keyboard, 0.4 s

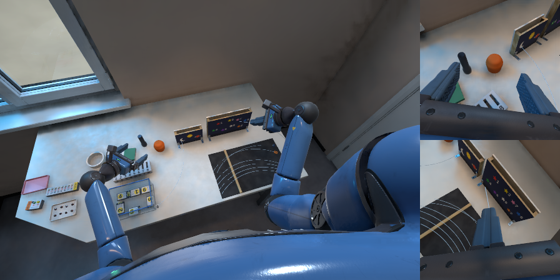R 190 618 490, -55 73 41, 23 -34 91, 0. L -338 725 404, 30 51 80, 88 17 -44, 94. Base. Head -16 57. Camera 893, 0 84 54, 100 0 0

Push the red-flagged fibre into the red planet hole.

-
